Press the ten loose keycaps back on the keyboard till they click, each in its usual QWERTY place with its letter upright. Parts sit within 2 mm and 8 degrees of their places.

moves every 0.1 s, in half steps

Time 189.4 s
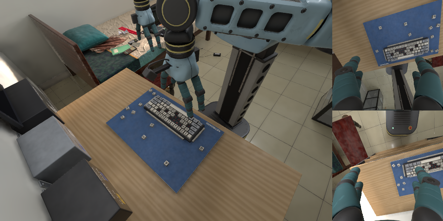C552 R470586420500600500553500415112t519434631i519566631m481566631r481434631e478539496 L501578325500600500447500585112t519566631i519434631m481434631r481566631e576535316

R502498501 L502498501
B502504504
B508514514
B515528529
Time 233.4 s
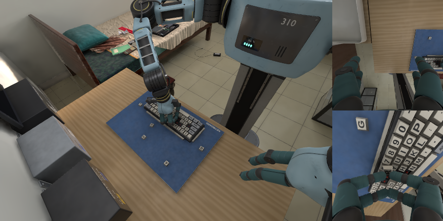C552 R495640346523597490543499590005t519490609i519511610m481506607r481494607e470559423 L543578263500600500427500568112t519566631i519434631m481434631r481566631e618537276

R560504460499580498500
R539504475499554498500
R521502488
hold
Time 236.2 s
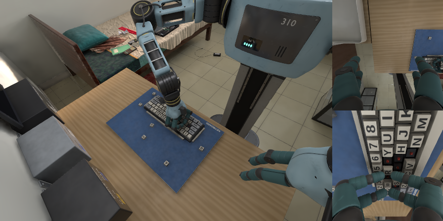C552 R501644341519597482568500573010t519487609i519513610m481509608r481491608e470561419 L543578263500600500427500568112t519566631i519434631m481434631r481566631e618537276

R501494502m500503501r500497501
R503492500t500505500i500494499m500496501r500504501
R503490500t500505500m500496501r500504501
Rt500505500i500495500m500496501r500504501
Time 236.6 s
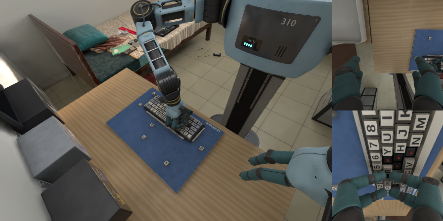C552 R501643341519597482568500573002t519491609i519509609m481508609r481492609e470561419 L543578263500600500427500568112t519566631i519434631m481434631r481566631e618537276

R501496502t500505500i500495500m500496500r500504500
Rt500501499i500498499m500498499r500502499
Rt500503498i500495497m500495497r500505497
Rt500502498i500497498m500496498r500504498
Rm500497498
Rr500503498
R501502502
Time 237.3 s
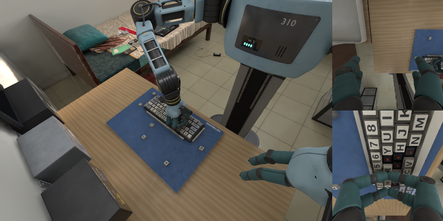C552 R501642341519597482568500573000t519494609i519506609m481506609r481494610e470561419 L543578263500600500427500568112t519566631i519434631m481434631r481566631e618537276

R501508502
R501514502
R501518502t500501499i500498498r500502498
R501518502t500502499i500497498r500503497
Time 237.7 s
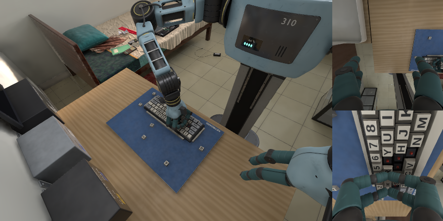C552 R501644341519597482568500573000t519495608i519506608m481506609r481494609e470561419 L544578263500600500427500568112t519566631i519434631m481434631r481566631e618536276

R501522502t500504498i500495497m500494495r500506495
R501522502i500494498m500493495r500507495
hold
R501518504499500498500m500494496
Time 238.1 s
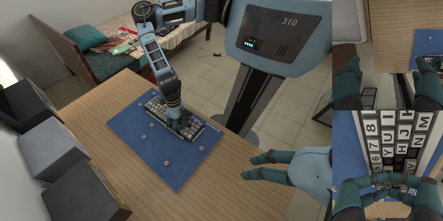C552 R501644341518597483568501573000t519495607i519507606m481506609r481494609e470562418 L544578263500600500427500568112t519566631i519434631m481434631r481566631e618537276

Rr500506496
hold
hold
R501508504
R502498503t500502500i500495499m500495497r500505497
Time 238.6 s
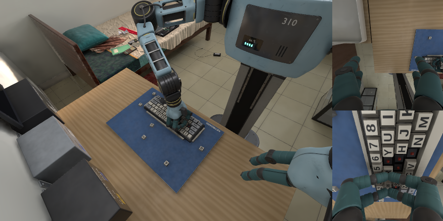C552 R501644341517597483568501573000t519495607i519507607m481506609r481494609e470562418 L544578263500600500427500568112t519566631i519434631m481434631r481566631e617537276

R500484500t500501500i500498500m500498499r500502499
R499472491t500499500i500501500m500501500r500499500
R492468464t500492500i500508500m500509500r500491500
R484474433t500492501i500507501e505488442
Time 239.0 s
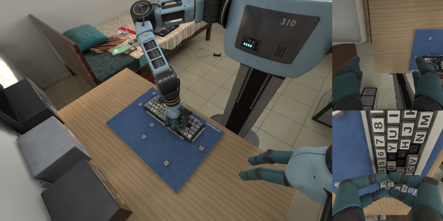C552 R500641339518597482568500573000t519492608i519509608m481508609r481492609e470561418 L543578263500600500427500568112t519566631i519434631m481434631r481566631e618537276

R471486395500502500500t500493501i500506501
R463494366i500503501
R460500352
R459504350498504501500
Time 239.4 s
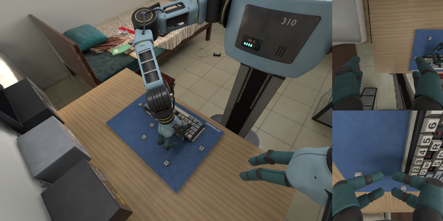C552 R494640317519597483568499573013t519485609i519514609m481515609r481485609e473561401 L543578263500600500427500568112t519566631i519434631m481434631r481566631e618536276

R465512365
R470518386
R481522422
R487522455
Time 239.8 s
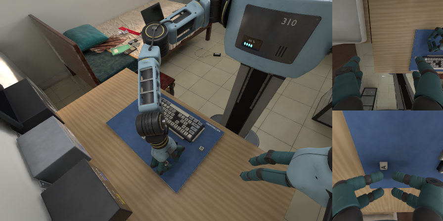C552 R489643298519597483569499572013t519485609i519515609m481515609r481485609e483567383 L543578262500600500427500568112t519566631i519434631m481434631r481566631e618536276

R494514482
hold
hold
hold
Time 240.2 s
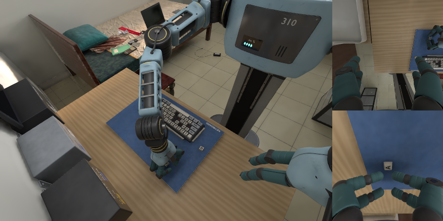C552 R488644297518597482570500572013t519485609i519515609m481515609r481485609e485569380 L543578263500600500427500568112t519566631i519434631m481434631r481566631e618536276

hold
R501500502
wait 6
R501498504
hold
hold
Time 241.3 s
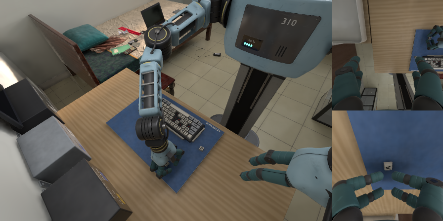C552 R488644297518597482570501572013t519485609i519515609m481515609r481485609e485569380 L543578263500600500427500568112t519566631i519434631m481434631r481566631e618536276

hold
R501508502499500498500t500501500i500499500m500498499r500502499
R502516503t500502499i500496498m500496498r500504498
R504520502t500501500i500499500m500498499r500502499
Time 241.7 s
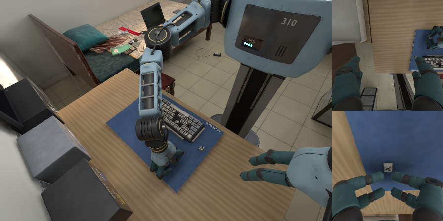C552 R489646297519597482570500572010t519486608i519513608m481513608r481487608e485569380 L543578263500600500427500568112t519566631i519434631m481434631r481566631e618536276

R502518503t500502499i500497498m500497498r500503498
R501512502t500500501i500501501m500501501r500499501
hold
hold
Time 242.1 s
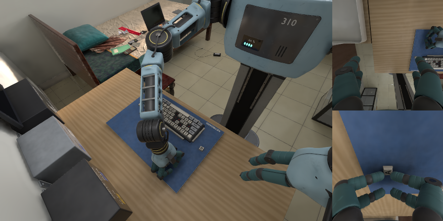C552 R489648297519596482570500572010t519487609i519513608m481513608r481487608e486571380 L543578263500600500427500568112t519566631i519434631m481434631r481566631e618536276

Rt500505500i500496501m500496501r500504501
Rt500505500
Rt500505500i500495500m500495500r500505500
Rt500499500i500500499m500495500r500505500
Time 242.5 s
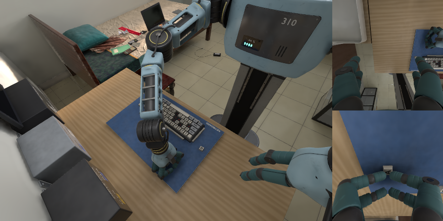C552 R489648297519597482570500572005t519490610i519511610m481508609r481492609e486571380 L543578263500600500427500568112t519566631i519434631m481434631r481566631e618536276

Rt500501499i500499499m500497500r500503500
Rt500503498i500496497m500499498r500501498
Rt500504497i500494496m500497496r500503496
Rt500505497i500493496m500496496r500504496
hold
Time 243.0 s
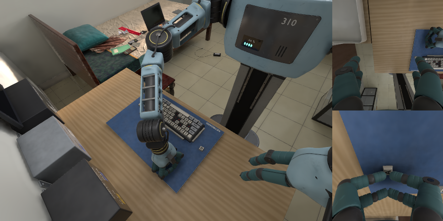C552 R489648297519597482570500572005t519490609i519511609m481506607r481494607e486571380 L543578263500600500427500568112t519566631i519434631m481434631r481566631e618536276

hold
R502498503i500493495
R502496503
R501490504
R502482506
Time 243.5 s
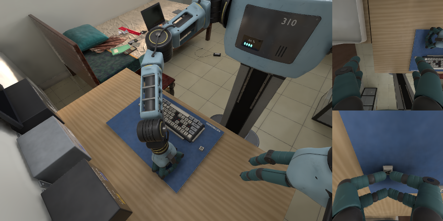C552 R489648297519597482570500572005t519490609i519511610m481506607r481494607e486570380 L543578263500600500427500568112t519566631i519434631m481434631r481566631e618536276

R509472516
R519464530
R536460558
R552462583
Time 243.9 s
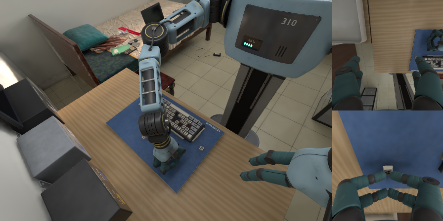C552 R491643301518597481570501572005t519490609i519511610m481506607r481494607e482567385 L543578262500600500427500568112t519566631i519434631m481434631r481566631e618536276

R564474602502498499500
R571484612
R573494615e467474578
R573498612
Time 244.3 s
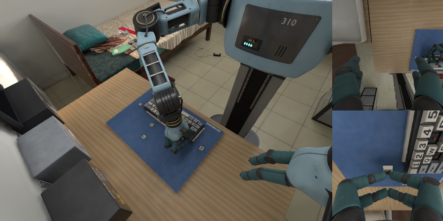C552 R502639318518597481569501572005t519490609i519511610m481506607r481494607e474561398 L543578263500600500427500568112t519566631i519434631m481434631r481566631e618536276

R568502604
R561504592
R545506569502498499500
R530504545
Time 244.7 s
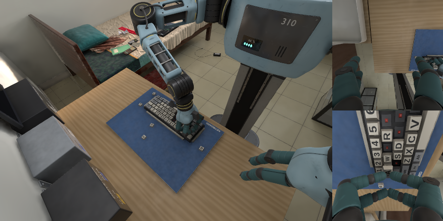C552 R512640333518597481569501572005t519490609i519511610m481506607r481494607e471559408 L543578263500600500427500568112t519566631i519434631m481434631r481566631e618536276

R516502523
hold
R504500505
hold
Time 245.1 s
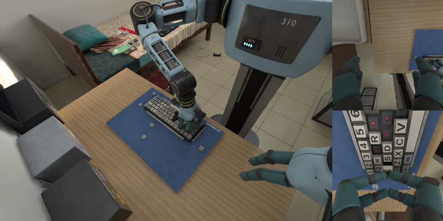C552 R514640336519597482569500573005t519490609i519511610m481506607r481494607e471559409 L543578263500600500427500568112t519566631i519434631m481434631r481566631e618536276

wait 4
R501500502
hold
hold
R500506500
R500512500500498500500
R500516500
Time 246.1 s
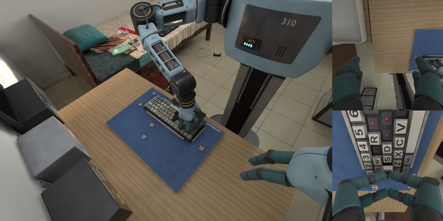C552 R514641336519597482569500573005t519490609i519511610m481506607r481494607e471560409 L543578263500600500427500568112t519566631i519434631m481434631r481566631e618536276

R500516500
R501512502
R501508502
R501504502
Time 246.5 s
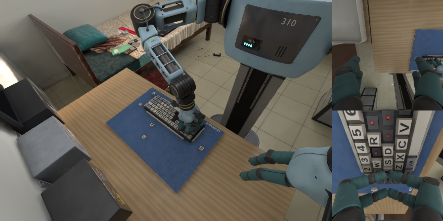C552 R514643336519597482568500573000t519493608i519509608m481506607r481494607e471561409 L543578263500600500427500568112t519566631i519434631m481434631r481566631e618536276

hold
R500502500t500499500i500497498m500499499r500501499
Rt500496502i500501501m500503501r500497501
Rt500494503i500503502m500505502r500494502
